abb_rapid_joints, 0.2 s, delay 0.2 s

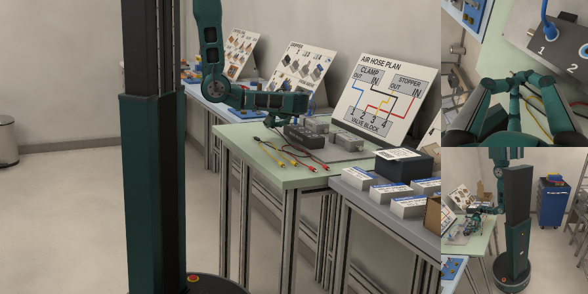R joints -28 -2 88 83 -102 84, 191 292 63, -45 52 -72, 48 -55 -69, 2, tips 0 4 145, 10 6 151, -11 6 151. Torso joints 791. Base. Camera 760 -1366 535, -40 86 -31, 91 43 1
MoveAbsJ [-28.0,-2.1,88.3,82.6,-102.3,84.4], vmax, fine, tool0;
g_MoveTo 2.1;
Set_thumb [0.0,3.8,145.5];
Set_index [10.4,6.0,151.3];
Set_middle [-10.7,6.2,151.5];
Set_torso [791.1];
Set_base [0.0,0.0,0.0];

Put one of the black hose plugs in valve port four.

MoveAbsJ [-30.4,0.5,108.5,67.6,-106.5,105.4], vmax, fine, tool0;
g_MoveTo 35.9;
Set_thumb [0.0,20.7,131.8];
Set_index [-25.1,-14.7,118.7];
Set_middle [24.9,-14.6,118.5];
